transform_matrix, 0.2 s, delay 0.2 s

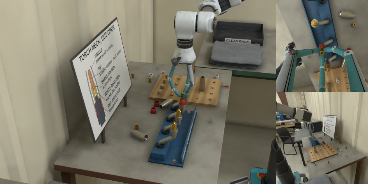R 485 189 169, -1 0 -100, 64 -77 -1, 11, tips 0 -12 199, 10 6 200, -10 6 199. Base. Camera 394 1449 869, 18 -86 -48, -98 -20 -2
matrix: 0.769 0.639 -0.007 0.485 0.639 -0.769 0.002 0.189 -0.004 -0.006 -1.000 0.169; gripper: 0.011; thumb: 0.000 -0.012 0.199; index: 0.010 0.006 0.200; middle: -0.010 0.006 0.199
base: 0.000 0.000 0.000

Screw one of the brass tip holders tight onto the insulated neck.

matrix: 0.405 0.914 -0.003 0.484 0.914 -0.405 0.002 0.189 0.001 -0.003 -1.000 0.169; gripper: 0.017; thumb: 0.000 -0.016 0.199; index: 0.012 0.007 0.200; middle: -0.012 0.008 0.200
